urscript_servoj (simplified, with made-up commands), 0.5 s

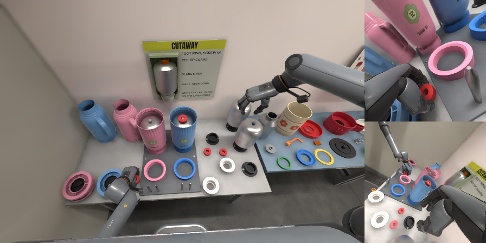R joints 47 81 -53 97 121 -61 -64, 543 -311 378, 0 0 -100, 20 98 0, 34, tips 17 22 123, 26 72 125, 6 72 125, -13 40 67. L joints -19 15 -24 83 -18 -27 37, 400 232 24, 0 1 -100, -100 0 0, 38, tips 17 -18 124, 26 -73 125, 6 -73 124, -13 -41 64. Torso joints 802. Base. Camera 125 -4 869, 61 -3 -79, -5 -100 0
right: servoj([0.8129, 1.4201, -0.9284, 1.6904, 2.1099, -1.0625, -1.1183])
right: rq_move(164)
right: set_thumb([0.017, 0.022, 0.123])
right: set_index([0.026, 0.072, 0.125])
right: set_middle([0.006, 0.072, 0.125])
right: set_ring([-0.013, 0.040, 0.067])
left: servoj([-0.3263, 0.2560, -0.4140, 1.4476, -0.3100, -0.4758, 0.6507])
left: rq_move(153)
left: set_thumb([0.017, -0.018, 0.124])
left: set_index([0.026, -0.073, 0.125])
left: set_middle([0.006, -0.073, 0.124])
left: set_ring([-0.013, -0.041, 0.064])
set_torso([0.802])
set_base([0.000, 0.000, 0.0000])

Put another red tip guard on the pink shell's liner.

right: servoj([0.8131, 1.4192, -0.9285, 1.6888, 2.1099, -1.0632, -1.1190])
right: rq_move(163)
right: set_thumb([0.017, 0.022, 0.124])
right: set_middle([0.006, 0.073, 0.125])
right: set_ring([-0.013, 0.040, 0.066])
left: servoj([-0.3532, 0.5950, -0.5267, 1.8586, 0.0153, -0.6478, 0.4867])
left: rq_move(194)
left: set_thumb([0.018, -0.033, 0.122])
left: set_index([0.025, -0.065, 0.124])
left: set_middle([0.006, -0.065, 0.122])
left: set_ring([-0.013, -0.041, 0.058])
set_base([0.000, 0.000, -0.0001])
